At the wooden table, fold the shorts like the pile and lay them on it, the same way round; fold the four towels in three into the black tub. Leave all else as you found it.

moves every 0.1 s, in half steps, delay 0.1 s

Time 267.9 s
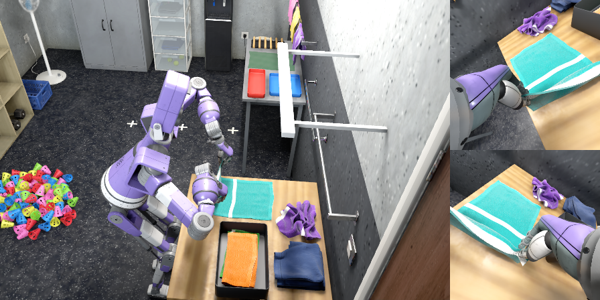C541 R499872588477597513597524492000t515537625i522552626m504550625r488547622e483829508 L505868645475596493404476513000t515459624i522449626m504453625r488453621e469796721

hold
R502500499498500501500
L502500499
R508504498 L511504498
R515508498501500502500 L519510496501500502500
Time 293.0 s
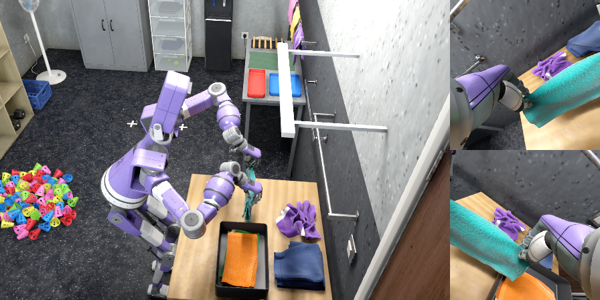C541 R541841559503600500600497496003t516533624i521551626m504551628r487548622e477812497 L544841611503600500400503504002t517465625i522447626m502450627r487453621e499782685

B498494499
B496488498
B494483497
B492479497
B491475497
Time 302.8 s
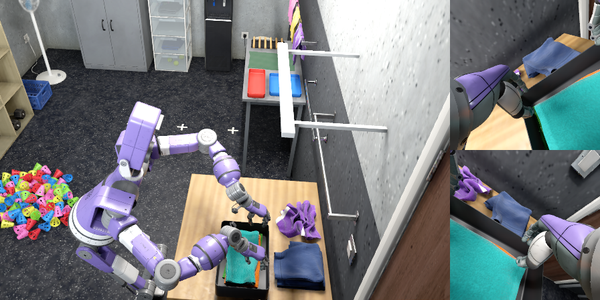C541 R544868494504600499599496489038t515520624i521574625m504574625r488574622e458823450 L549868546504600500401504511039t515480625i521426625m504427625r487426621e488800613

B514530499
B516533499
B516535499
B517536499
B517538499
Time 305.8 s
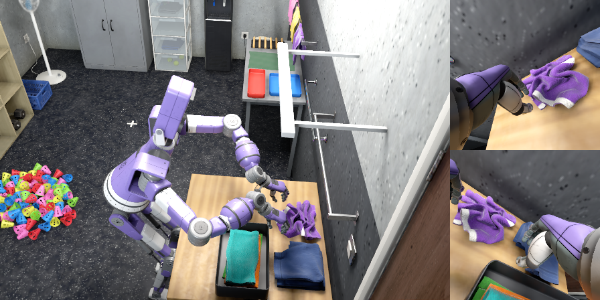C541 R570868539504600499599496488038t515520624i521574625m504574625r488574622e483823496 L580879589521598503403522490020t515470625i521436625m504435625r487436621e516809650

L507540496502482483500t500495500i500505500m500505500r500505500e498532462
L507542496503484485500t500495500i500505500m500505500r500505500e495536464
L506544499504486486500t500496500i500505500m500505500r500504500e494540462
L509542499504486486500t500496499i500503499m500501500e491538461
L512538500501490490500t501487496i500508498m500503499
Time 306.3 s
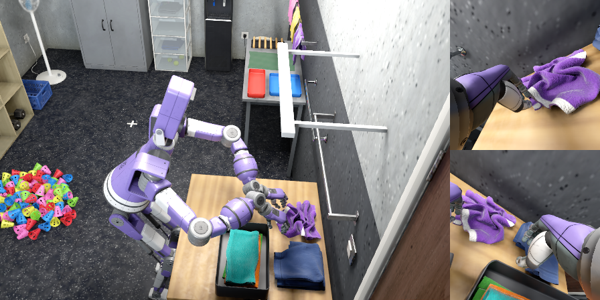C541 R570868539504600499599496488038t515520624i521574625m504574625r488574622e483823496 L582890588534594509409535477006t515463625i521444625m504442625r487443622e515819640

L514532501501494495500t500499500i501500500m500501500
L515524503501498497500
L514518504
L506508503i500499500
L503502501
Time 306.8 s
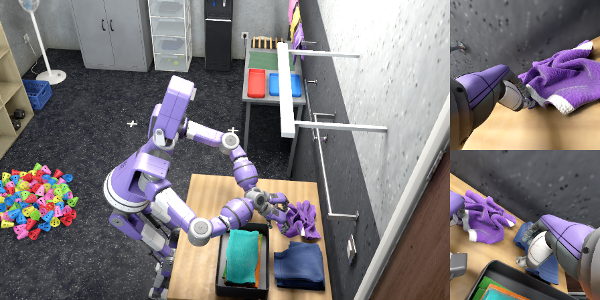C541 R570868539504600499599496488038t515520624i521574625m504574625r488574622e483823496 L586896589536593510411537475004t515462624i521444625m504443625r487443622e513824636

hold
hold
L499504498
L501508497
L501510497
L501510497
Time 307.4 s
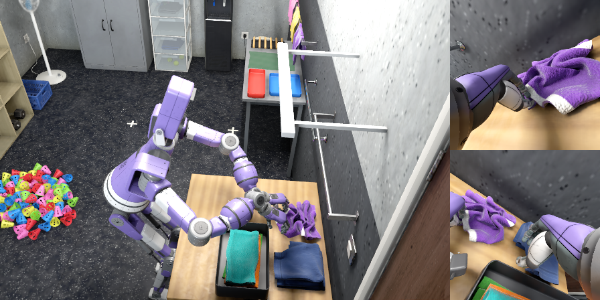C541 R570868539504600499599496488038t515520624i521574625m504574625r488574622e483823496 L586897589536593510411537475004t515462624i521444625m504443625r487443622e513825635

hold
L500504500t500501500
L496504509500502500500
L492504518501504502500t500502500
L488502530499506503500
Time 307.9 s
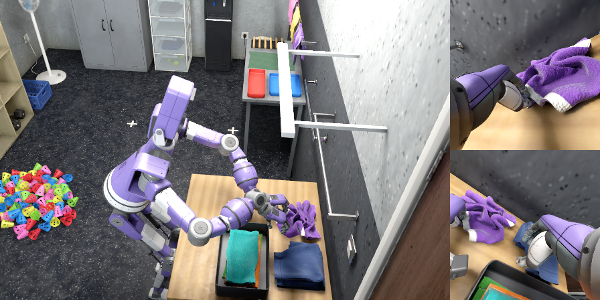C541 R570868539504600499599496488038t515520624i521574625m504574625r488574622e483823496 L586897590536593510411538476002t516460624i521444625m504443625r487443622e513825637

L483502538499508503500t499504501
L482502545499508503500
L482502548499510503500t499504501e498496568
L483502550500510504500t498504501
L483504550499510505500t498504501
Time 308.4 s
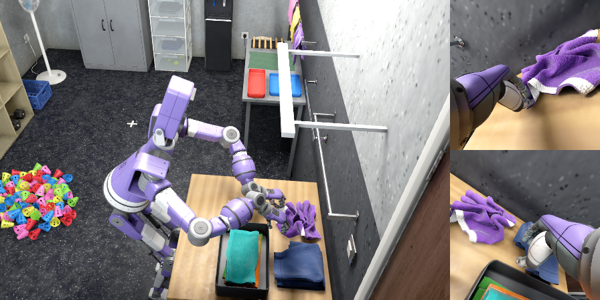C541 R570868539504600499599496488038t515520624i521574625m504574625r488574622e483823496 L581897600535594507408535482003t516461624i521444625m504443625r487443622e514823653

L484504551500510504500t498505501
L484502551500510504500
L484504549499510503500
L487504545499508503500e491486547
L491504536499508503500t498504501
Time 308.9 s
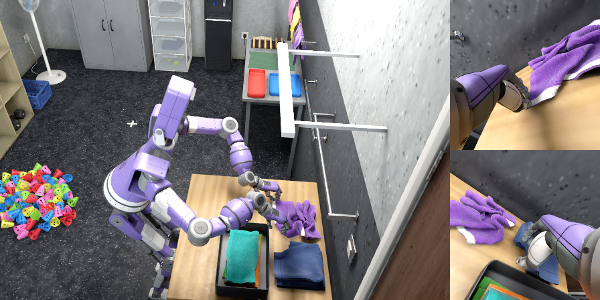C541 R570868539504600499599496488038t515520624i521574625m504574625r488574622e483823496 L577898612532595503406533491004t515462624i521444625m504443625r487443622e511820668

L493504527499506503500
L496504516t498504502
hold
hold
hold
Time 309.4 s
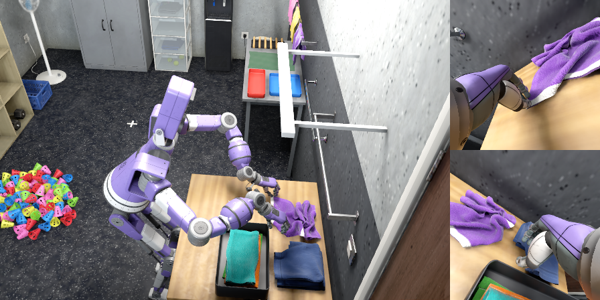C541 R570868539504600499599496488038t515520624i521574625m504574625r488574622e483823496 L576897616531595502405531494004t515462625i521444625m504443625r487443622e510819672

L501496502500502504500t499507501i500498500m500498500r500498500
L502486499501506509500t499514500i500493500m500493500r500492500
L503480498502508511500t499521499i500488500m500488500r500488500
L506478494501510513500t500516498
L507484492499512514500t501504499r500494500
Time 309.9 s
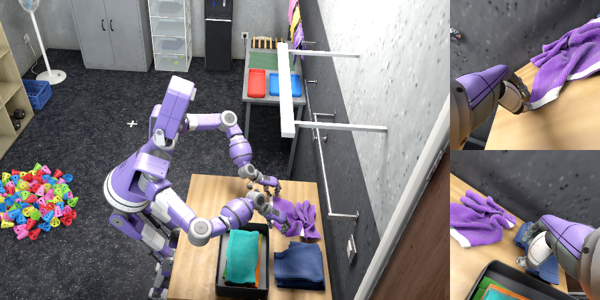C541 R570868539504600499599496488038t515520624i521574625m504574625r488574622e483823496 L576895616525597501403525498028t514478625i521435625m504434625r487434622e511814673

L507490492500514516500t501496500
L507496492502514515500i500499500e507474489
L507496489502516515500
L509498488502514515500t500498500
L508498490501512513500
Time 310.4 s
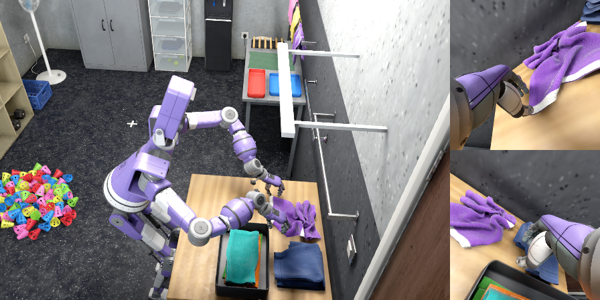C541 R570868539504600499599496488038t515520624i521574625m504574625r488574622e483823496 L577893613511599499401511511031t515477624i521431625m504431625r487430622e512808670

L507498492500510512500
L505498493501508509500
hold
L502500499
hold
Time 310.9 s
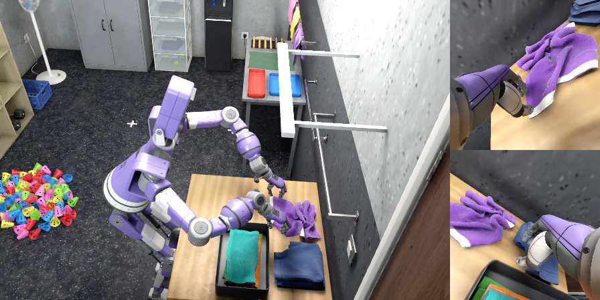C541 R570868539504600499599496488038t515520624i521574625m504574625r488574622e483823496 L578892612504600500402504518030t515476624i521431625m504431625r487430622e513806668

hold
L497506495
L496512493500502500500
L496514493
L497512495499502503500
L498512497
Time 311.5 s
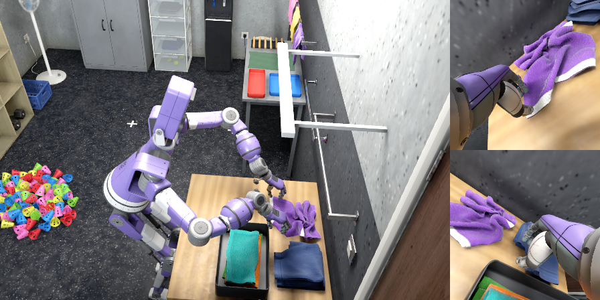C541 R570868539504600499599496488038t515520624i521574625m504574625r488574622e483823496 L577895610503600499402503519030t515476624i521431625m504431625r487430622e513808667

L500514500
L500516500
L500516500
hold
hold
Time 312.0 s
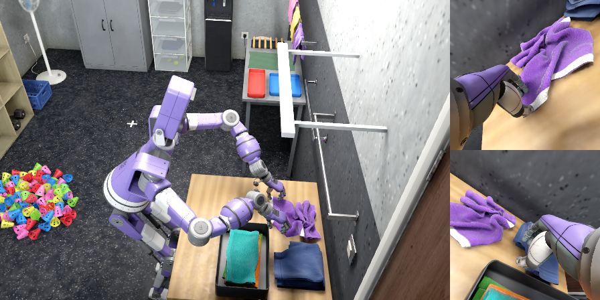C541 R570868539504600499599496488038t515520624i521574625m504574625r488574622e483823496 L577898610502600499402503519030t515476624i521431625m504431625r487430622e513810666

hold
Lt500498500i500502500m500502500r500503500
L503504501t500495500i500504500m500504500r500505500
L504504500m500504500r500505500
L504504500t500495500i500504500m500505500r500505500
L504506500t500495500i500504500m500505500r500505500
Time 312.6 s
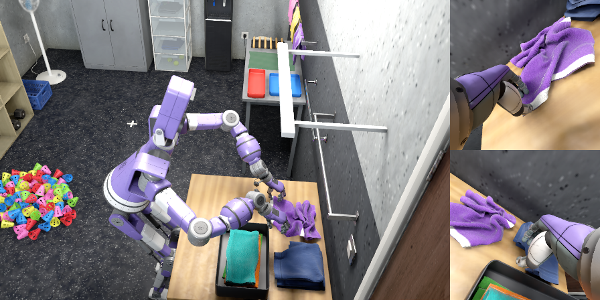C541 R570868539504600499599496488038t515520624i521574625m504574625r488574622e483823496 L578898610502600499402503519022t515472624i521435625m504435625r487436622e513810666

Li500504500m500505500r500505500
L503506501t500495500i500504500m500505500r500505500
L503506501t501495500i500504500m500505500r500505500
L504506500t500495500i500504500m500505500r500505500
Lt500494500i500505500m500505500r500505500
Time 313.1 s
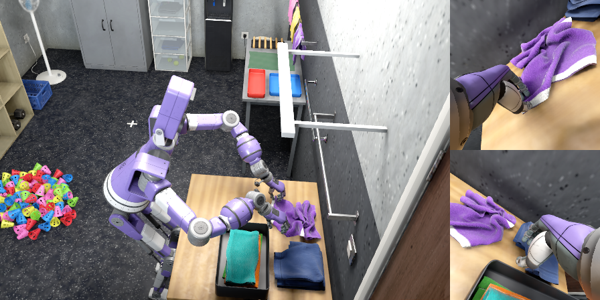C541 R570868539504600499599496488038t515520624i521574625m504574625r488574622e483823496 L579898610502600499402503519009t515466625i521441625m504443625r487444622e514811665

L503506501t500494500i500505500m500505500r500505500
L503506501t500494500i500505500m500505500r500505500
Lt501493499i500505500m500506500r500505500
Lt501497499i500506500m500506500r500505500
Li500507499m501507499
